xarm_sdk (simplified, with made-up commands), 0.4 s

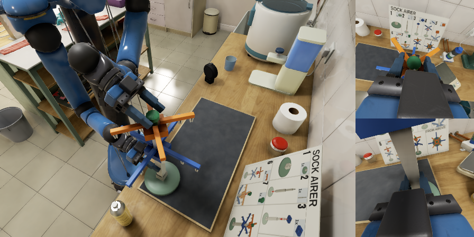R 640 -144 1143, 92 29 -27, 30 -95 0, 26. L 647 -142 1436, 79 29 -53, 34 -94 0, 53. Base. Camera 947 -328 1832, -48 44 -76, 68 73 0
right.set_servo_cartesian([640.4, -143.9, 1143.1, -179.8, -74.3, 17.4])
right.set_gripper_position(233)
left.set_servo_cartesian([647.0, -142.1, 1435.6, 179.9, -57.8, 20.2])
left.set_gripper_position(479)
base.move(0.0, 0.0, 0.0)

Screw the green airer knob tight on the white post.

right.set_servo_cartesian([641.0, -143.0, 1142.6, -179.4, -74.9, 17.2])
right.set_gripper_position(125)
left.set_servo_cartesian([646.3, -141.0, 1436.0, 180.8, -57.6, 44.1])
left.set_gripper_position(262)
base.move(-0.1, 0.0, 0.0)
